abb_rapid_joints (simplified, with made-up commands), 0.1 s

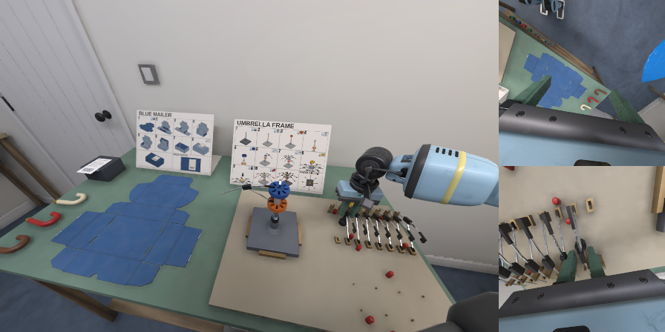R joints 119 69 -106 101 -90 78 -127, 475 -421 894, 0 0 -100, 37 93 0, 22. L joints 24 129 22 87 130 -109 12, 370 467 1291, 0 0 -100, 0 100 0, 110. Torso joints 429. Base. Head -12 36. Camera 187 -19 1355, 79 -17 -59, -21 -98 0
T_ROB_R: MoveAbsJ [118.5,69.1,-106.0,100.7,-90.5,78.0,-126.7], v10, fine, tool0;
T_ROB_R: g_MoveTo 22.3;
T_ROB_L: MoveAbsJ [23.9,129.2,22.2,86.8,130.5,-108.7,12.0], v10, fine, tool0;
T_ROB_L: g_MoveTo 110.0;
Set_torso [429.1];
Set_base [0.0,0.0,0.0];
Set_head [-12.2,35.8];

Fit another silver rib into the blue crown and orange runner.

T_ROB_R: MoveAbsJ [118.5,69.1,-106.0,100.7,-90.5,78.0,-126.6], v10, fine, tool0;
T_ROB_R: g_MoveTo 1.2;
